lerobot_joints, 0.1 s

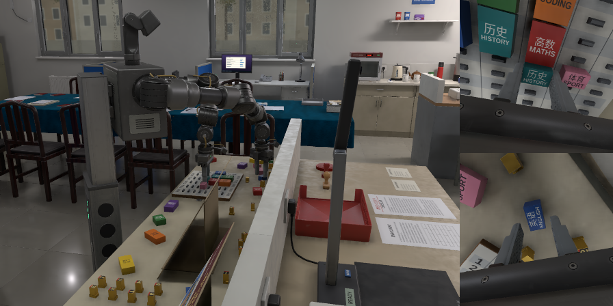R joints 85 -6 -127 49 -59 19 -47, 614 -62 36, 0 0 -100, 34 -94 0, 40. L joints 87 -12 -120 105 -63 -10 -11, 344 -29 42, 0 0 -100, -59 -80 0, 37. Torso joints 787. Base. Camera -298 -1717 678, 40 88 -28, 91 -41 0
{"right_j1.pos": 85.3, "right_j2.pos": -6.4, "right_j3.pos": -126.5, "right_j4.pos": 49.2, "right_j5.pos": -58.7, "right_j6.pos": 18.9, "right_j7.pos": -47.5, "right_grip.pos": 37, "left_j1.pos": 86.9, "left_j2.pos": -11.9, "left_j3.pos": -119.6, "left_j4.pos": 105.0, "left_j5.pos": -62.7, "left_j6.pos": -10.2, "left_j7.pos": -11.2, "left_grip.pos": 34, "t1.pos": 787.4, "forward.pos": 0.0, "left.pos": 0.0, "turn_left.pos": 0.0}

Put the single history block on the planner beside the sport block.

{"right_j1.pos": 83.9, "right_j2.pos": -6.9, "right_j3.pos": -126.8, "right_j4.pos": 47.4, "right_j5.pos": -58.3, "right_j6.pos": 18.6, "right_j7.pos": -48.3, "right_grip.pos": 37, "left_j1.pos": 84.7, "left_j2.pos": -11.3, "left_j3.pos": -119.0, "left_j4.pos": 103.8, "left_j5.pos": -63.9, "left_j6.pos": -11.6, "left_j7.pos": -12.6, "left_grip.pos": 26, "t1.pos": 788.0, "forward.pos": 0.0, "left.pos": 0.0, "turn_left.pos": 0.0}
